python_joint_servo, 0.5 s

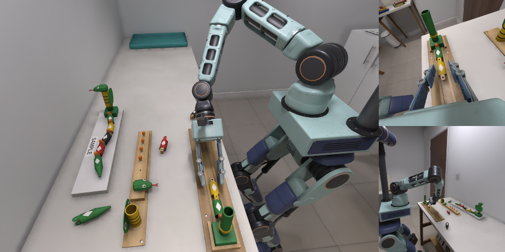R joints 57 66 55 129 -4 20 77, 376 170 60, -1 77 -64, 100 0 -2, 42. Torso joints 347. Base. Camera 478 553 589, -7 -77 -63, -100 10 -1
arm.servo_j([0.998, 1.150, 0.961, 2.256, -0.065, 0.345, 1.344])
arm.gripper.move(0.042)
torso.move(0.347)
base.move(0.000, 0.000, 0.000)

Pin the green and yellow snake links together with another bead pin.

arm.servo_j([1.003, 1.134, 1.014, 1.975, -0.074, 0.634, 1.386])
arm.gripper.move(0.030)
torso.move(0.348)
